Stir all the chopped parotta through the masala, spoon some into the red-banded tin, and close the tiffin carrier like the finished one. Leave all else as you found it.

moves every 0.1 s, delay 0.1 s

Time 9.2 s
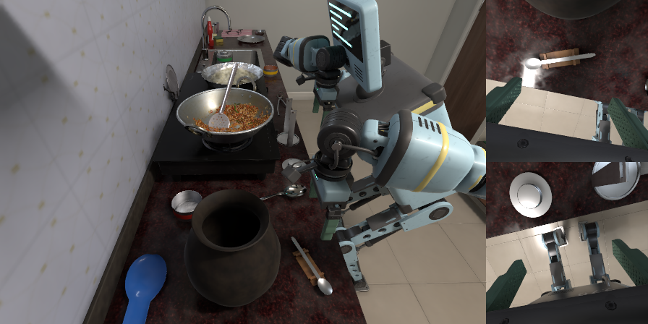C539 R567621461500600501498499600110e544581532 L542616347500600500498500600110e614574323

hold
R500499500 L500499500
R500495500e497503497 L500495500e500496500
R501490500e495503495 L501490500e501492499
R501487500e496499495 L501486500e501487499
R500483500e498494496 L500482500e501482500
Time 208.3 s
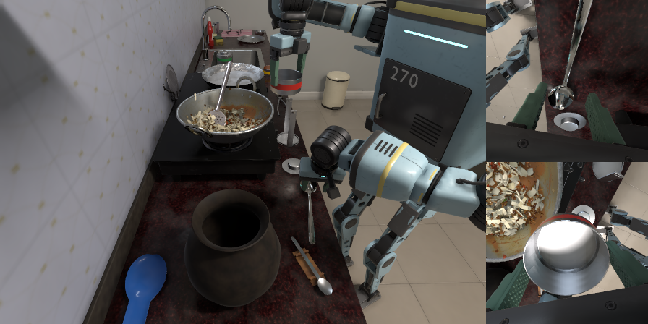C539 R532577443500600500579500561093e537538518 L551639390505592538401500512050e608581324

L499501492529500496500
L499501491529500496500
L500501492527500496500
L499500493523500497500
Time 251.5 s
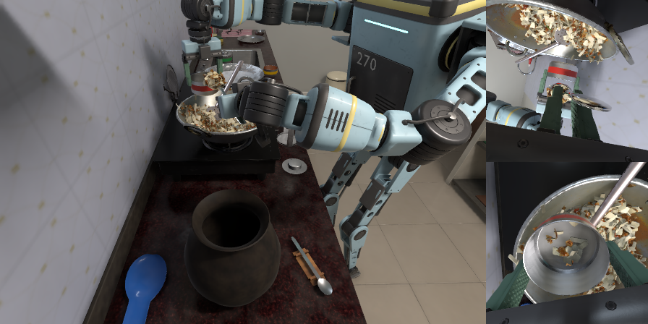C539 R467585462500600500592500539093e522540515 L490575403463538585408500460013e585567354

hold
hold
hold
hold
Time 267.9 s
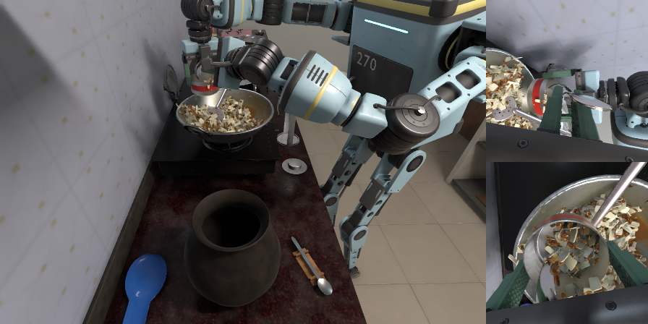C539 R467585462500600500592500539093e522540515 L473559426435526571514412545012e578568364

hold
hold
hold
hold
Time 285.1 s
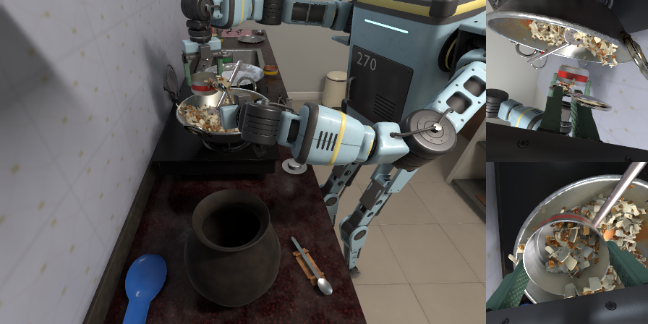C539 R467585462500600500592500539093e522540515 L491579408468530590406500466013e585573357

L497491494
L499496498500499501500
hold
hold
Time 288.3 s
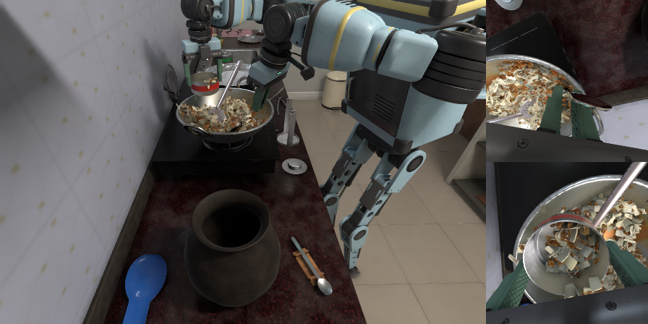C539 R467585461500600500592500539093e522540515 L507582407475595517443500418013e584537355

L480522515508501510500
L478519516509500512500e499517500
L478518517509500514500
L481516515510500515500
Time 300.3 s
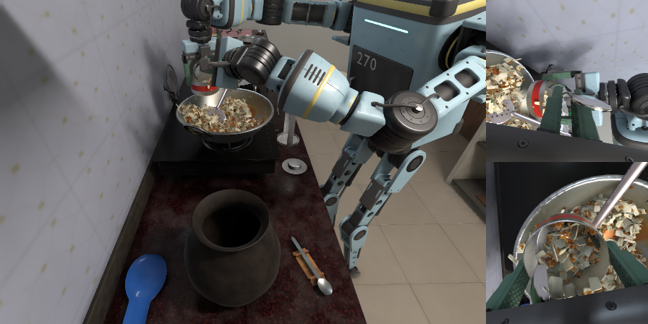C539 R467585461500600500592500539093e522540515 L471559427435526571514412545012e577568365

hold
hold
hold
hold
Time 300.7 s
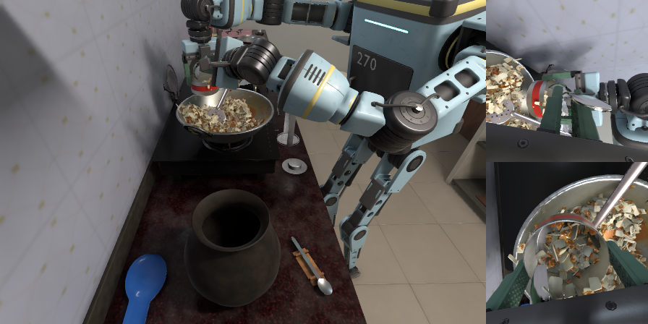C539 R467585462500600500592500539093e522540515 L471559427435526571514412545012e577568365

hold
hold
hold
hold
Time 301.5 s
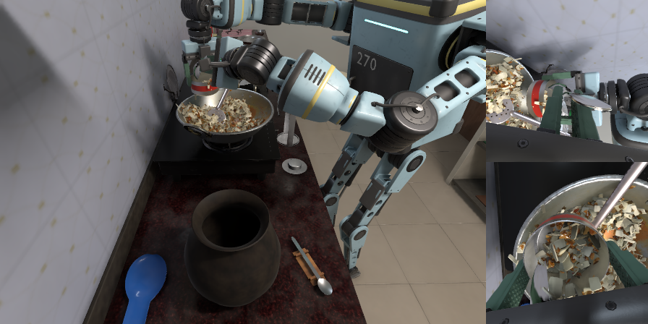C539 R467585462500600500592500539093e522540515 L472559426434526571513411544012e577568365

L504501497508494487500
L506501496511493484500
L507503495513492481500
L507504495514491478500e505489490
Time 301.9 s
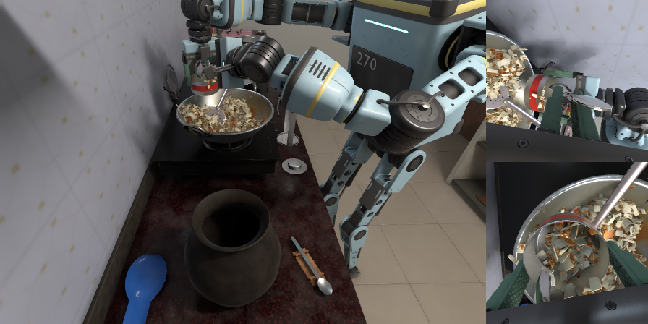C539 R467585462500600500592500539093e522540515 L473560425434530569492406533012e579566362

L508504493515490477500
L510503490514491477500
L512504486514492476500
L513505485514493475500
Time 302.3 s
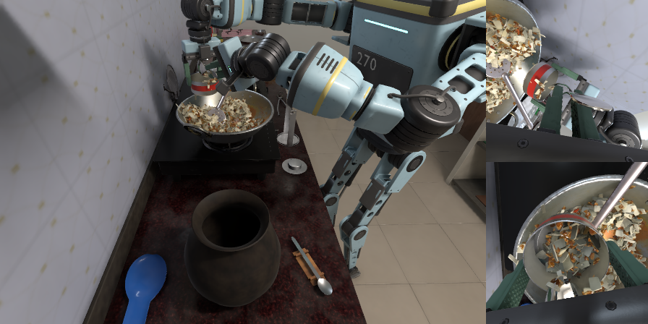C539 R467585462500600500592500539093e522540515 L477562422436537567458410509012e581561358

L513505485513493475500
L513499487509492475500
L512493487503491474500
L512489488499491473500
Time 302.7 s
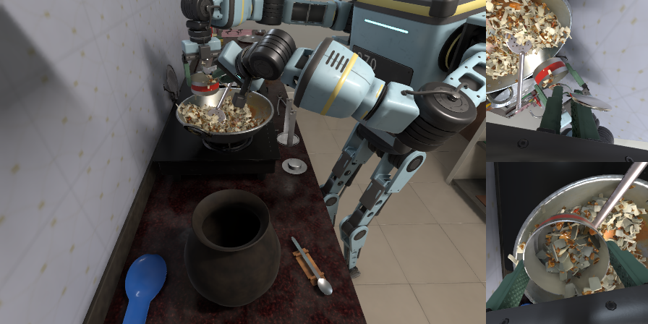C539 R467585461500600500592500539093e522540515 L483563416444547568427433487012e584558354

L511487490498491473500
L510487491497490473500
L510488493496490474500
L507492499496491478500
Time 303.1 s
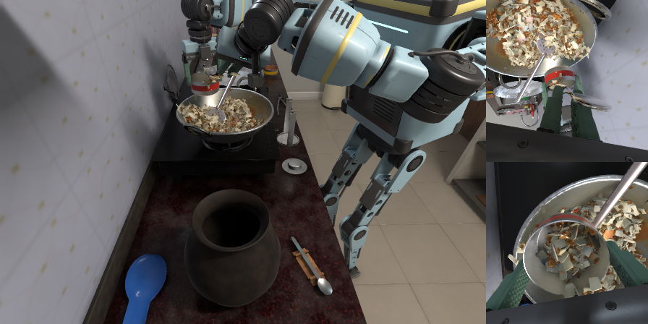C539 R467585462500600500592500539093e522540515 L488558411460569560409467476012e580543358

L504496506496491481500
L502499508496491485500
L500498507497493489500
L498499507499496493500
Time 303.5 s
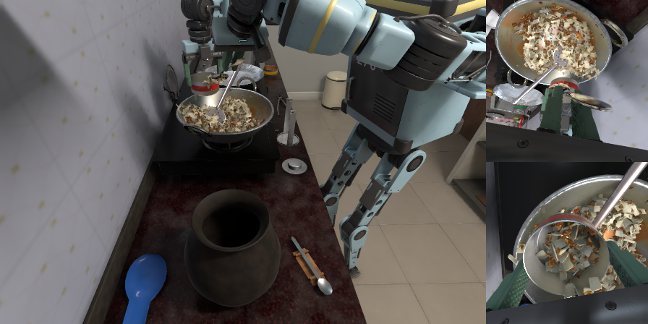C539 R467585462500600500592500539093e522540514 L490556413475582551407494464012e575534368

L496500509500498497500
L493501510
L492500511500500500500
L492500511
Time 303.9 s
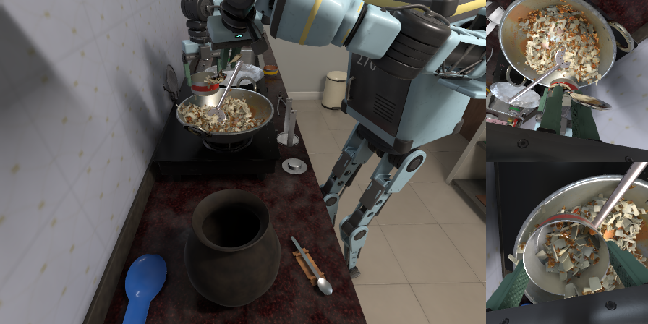C539 R467585461500600500592500539093e522540515 L488556416479585549408500460012e572533374

L493500511
L493499510
L492498510
L492498510
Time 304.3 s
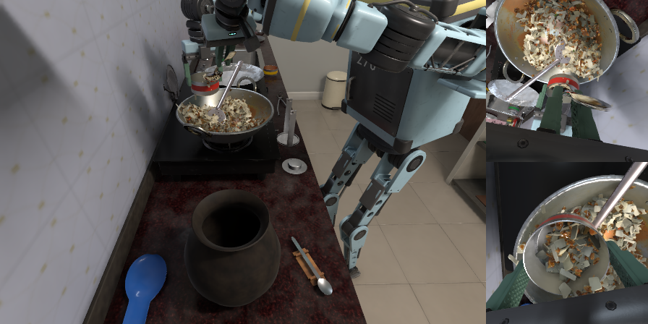C539 R467585462500600500592500539093e522540515 L485556421479585549408500461012e569532382

L492498511
L492497510
L494497509
L497499505
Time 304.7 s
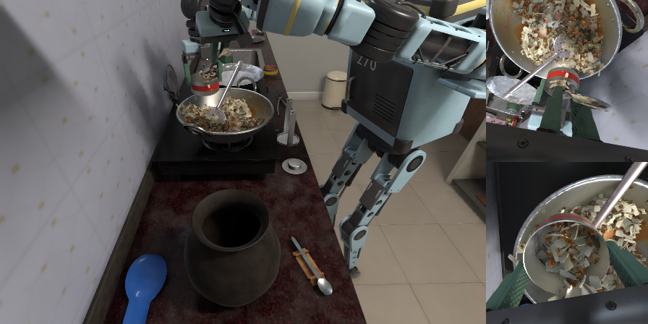C539 R467585461500600500592500539093e522540515 L481555425479585549408500461012e566530391

L499500501
hold
hold
hold
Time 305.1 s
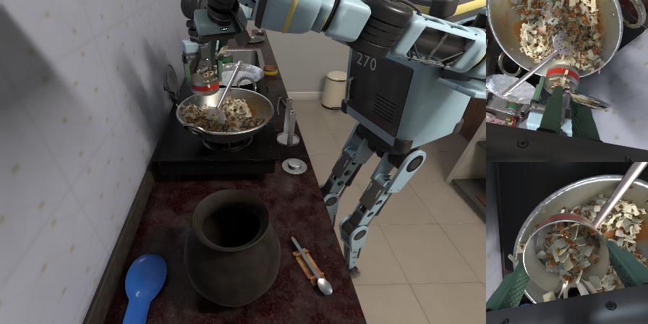C539 R467585461500600500592500539093e522540515 L480555427479585549408500461012e566530394

hold
hold
hold
hold
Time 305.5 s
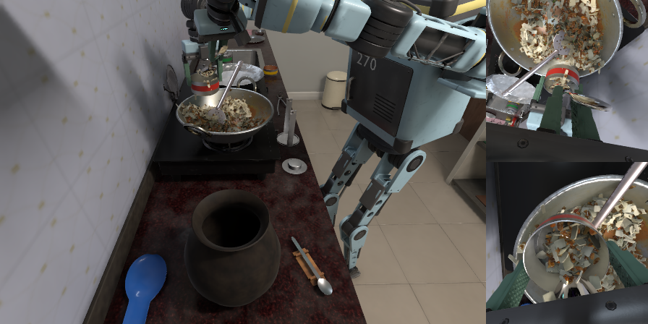C539 R467585462500600500592500539093e522540515 L481554427479585549408500461012e566530394

hold
hold
L500501498503500501500
L501502495506500502500
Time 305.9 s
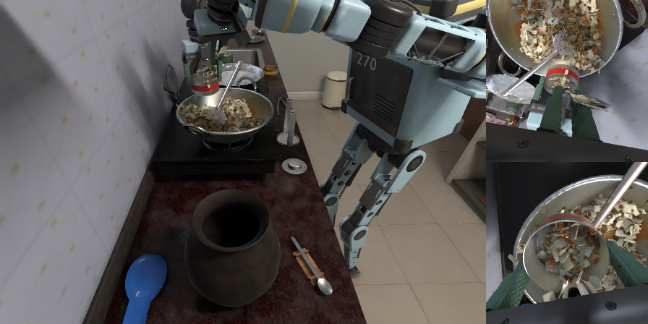C539 R467585462500600500592500539093e522540515 L481554427479585549408500461012e566530394

L503503490509500504500
L506503485511500505500
L509502473509500503500
L511501462
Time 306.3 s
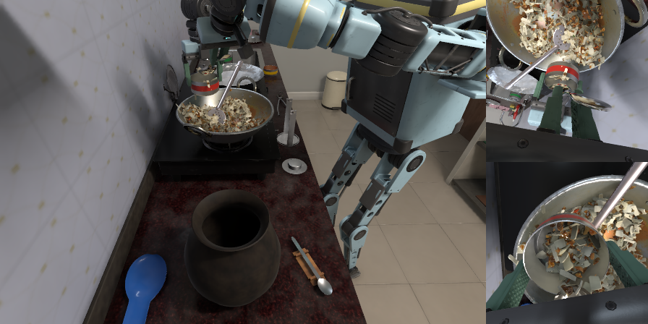C539 R467585462500600500592500539093e522540515 L482556423474577558408500460012e569535380

L512504461500501500500
L510510465497500499500
L505512478495500498500
L501512492495500497500
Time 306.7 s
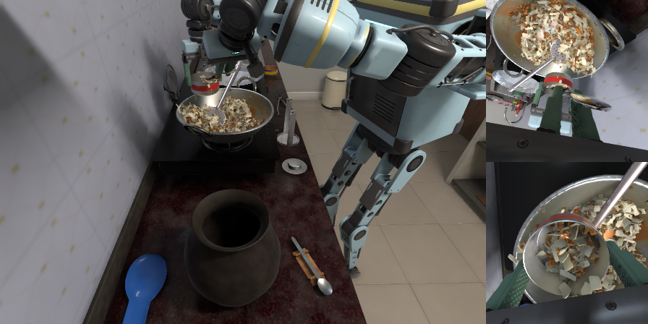C539 R467585461500600500592500539093e522540515 L487558406474576560408500461012e574539368

L500507500
L500502500499500500500
hold
hold
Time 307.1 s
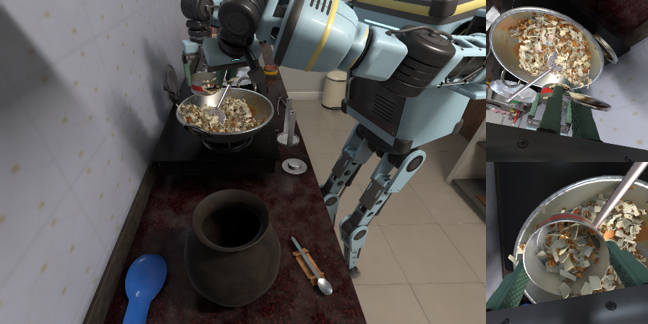C539 R467585462500600500592500539093e522540515 L487562404476580556408500461012e574539368

hold
hold
hold
hold
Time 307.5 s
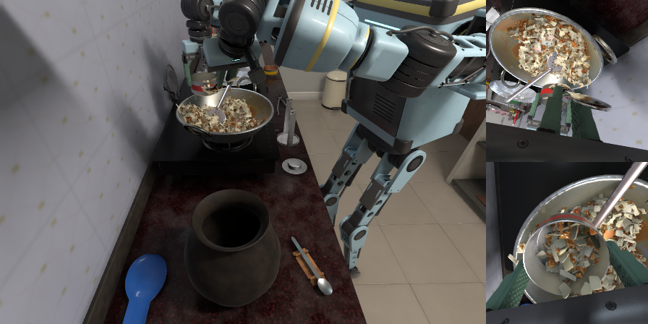C539 R467585462500600500592500539093e522540515 L487562404476579556408500461012e574539368

hold
hold
hold
hold
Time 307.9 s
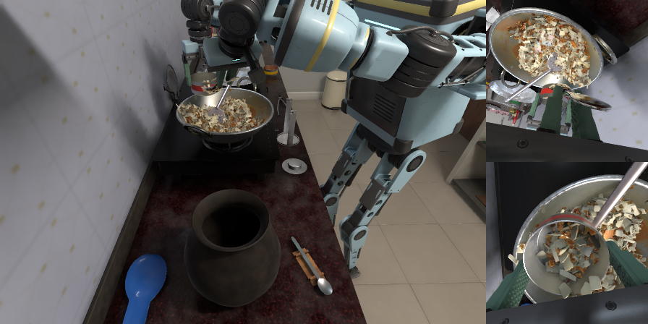C539 R467585461500600500592500539093e522540515 L487562404476579556408500461012e574539368

hold
hold
hold
hold
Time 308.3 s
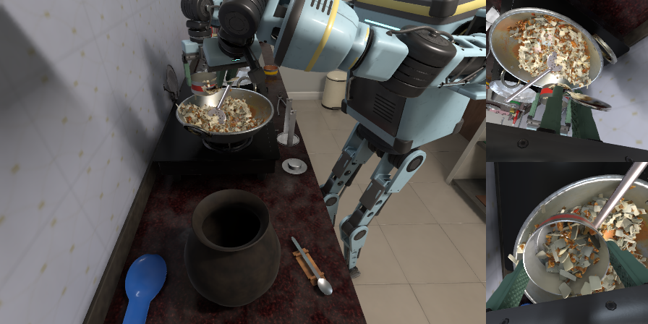C539 R467585461500600500592500539093e522540515 L487562404476579556408500461012e574539368

hold
hold
hold
hold
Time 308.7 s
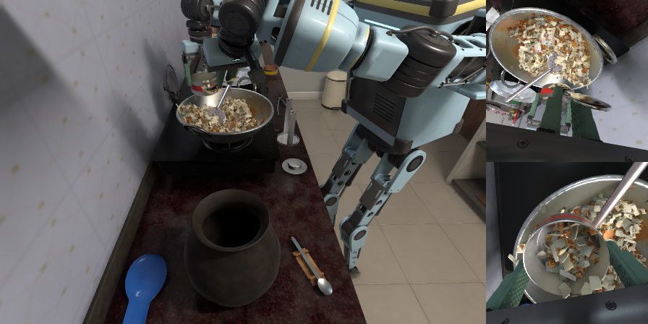C539 R467585462500600500592500539093e522540515 L487562404476579556408500461012e574539368

hold
hold
hold
hold
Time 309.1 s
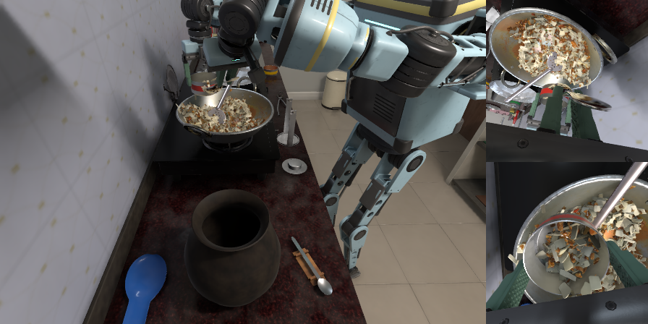C539 R467585462500600500592500539093e522540515 L487562404476579556408500461012e574539368

hold
hold
hold
hold
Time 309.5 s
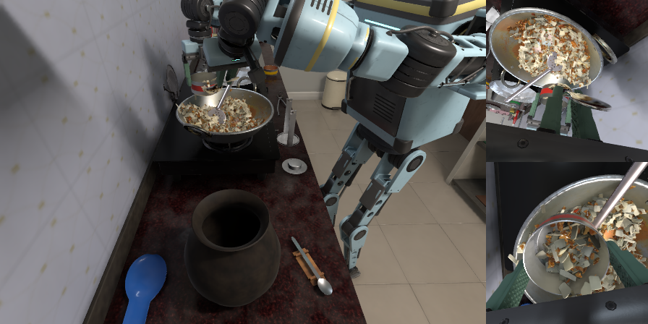C539 R467585462500600500592500539093e522540515 L487562404476579556408500461012e574539368

hold
hold
hold
hold
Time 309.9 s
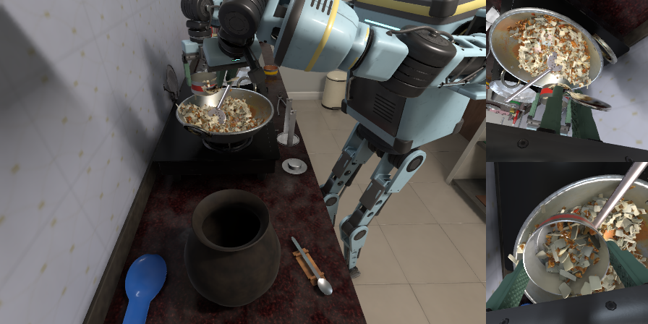C539 R467585462500600500592500539093e522540515 L487562404476579556408500461012e574539368

hold
hold
hold
L504500500498498499500
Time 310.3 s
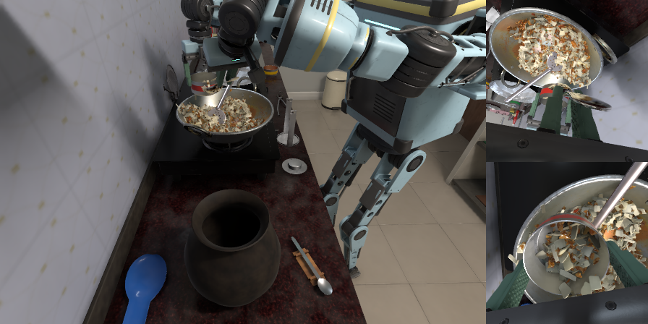C539 R467585462500600500592500539093e522540515 L487562404476579556408500461012e574539368

L508501500497495497500
L514502500495491496500
L520504500493487495500
L526505499490484493500
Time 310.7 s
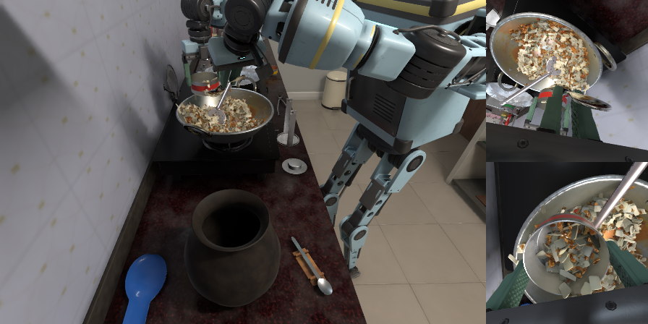C539 R467585462500600500592500539093e522540515 L490562404475583550412502453012e577538364

L531506499489481491500e516483484
L532506499489480490500
L530506499489481491500
L523510499491485493500
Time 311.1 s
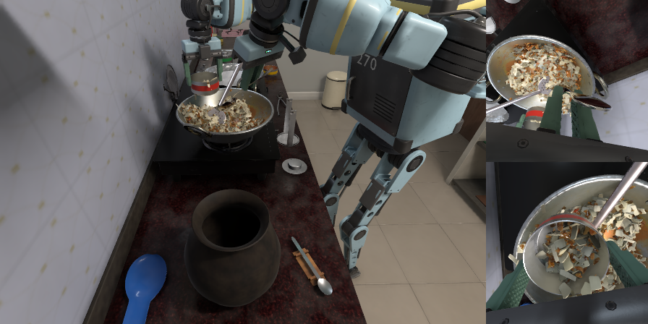C539 R467585461500600500592500539093e522540514 L503565404476593528428502431012e584532356

L516513499494489495500
L508520501497494497500
L500526503
L493529506501500501500
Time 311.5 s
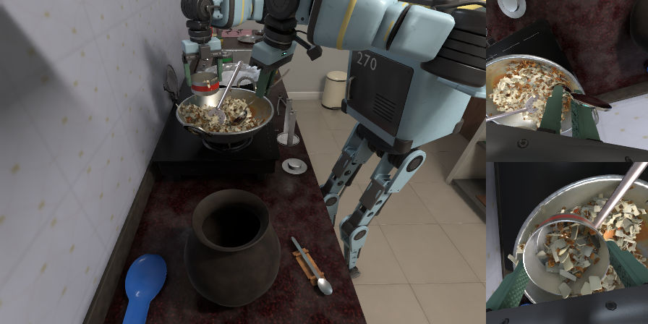C539 R467585462500600500592500539093e522540514 L511571404480597515441500419012e585530355

L489528509503500503500
L487527510504500504500
L486527511504500506500
L483524513506501508500
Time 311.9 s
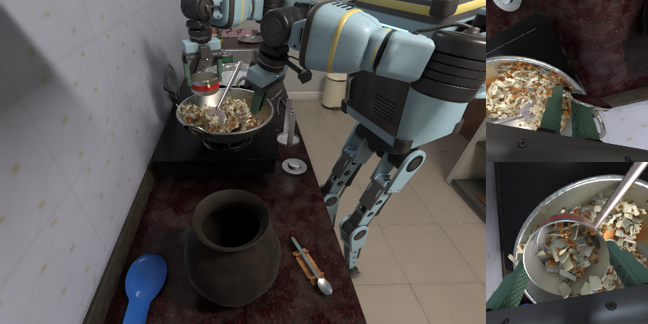C539 R467585462500600500592500539093e522540514 L506584407476596518442501419012e583537356

L480522516508501511500
L478519517509500513500
L478517517510500513500
L480516516511500514500e501520498
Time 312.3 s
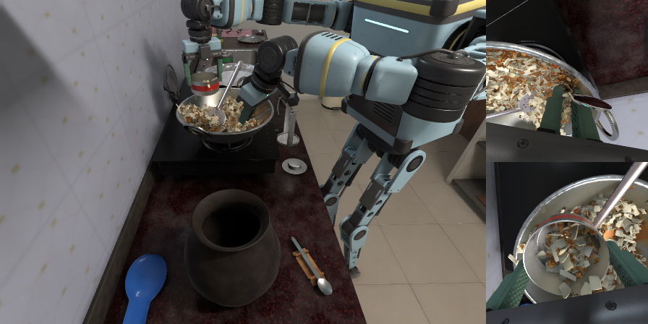C539 R467585461500600500592500539093e522540514 L498594414462588527441500419013e582546356

L483515514511500515500
L484512512511500514500
L485507511511500514500
L489499508511500515500
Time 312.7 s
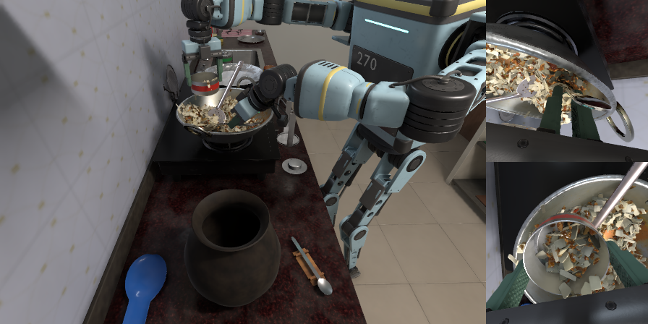C539 R467585461500600500592500539093e522540514 L489601420445573540441500419013e583556355

L495492503511501514500
L501487494511504513500
L504484485510506512500
L504485479509507510500
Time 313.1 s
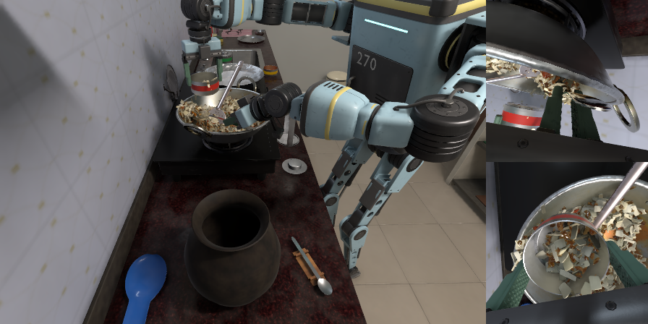C539 R467585462500600500592500539093e522540515 L487598421433553552439500421013e588564351

L503484477508508509500
L503482478507510508500
L502479482505513506500
L501475487504516504500
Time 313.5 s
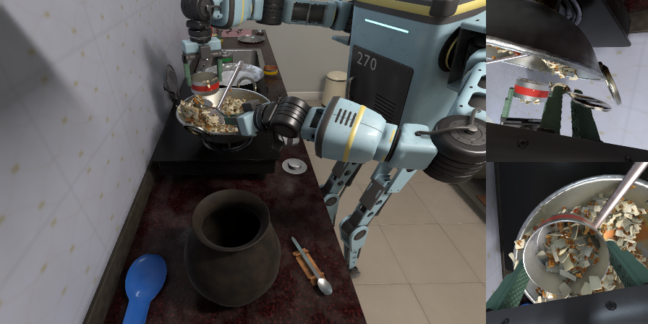C539 R467585461500600500592500539093e522540514 L488591411434536566430501429013e596572347

L500474491502517502500
L500476493501516501500
L500476494501515501500
L501482495500512500500
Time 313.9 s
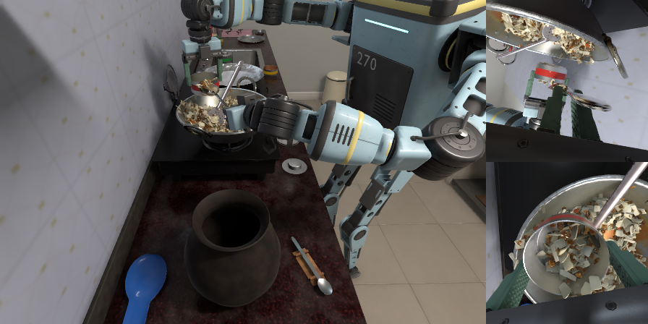C539 R467585462500600500592500539093e522540514 L489580406452531582414500449013e591573351

L501488497500508500500
L500493498
hold
hold
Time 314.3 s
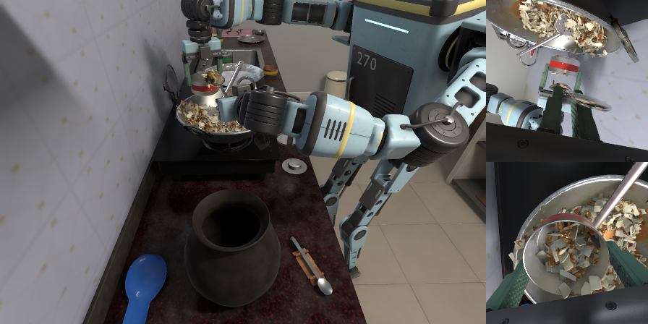C539 R467585462500600500592500539093e522540514 L489574404463531587408500461013e586569355

hold
hold
hold
hold
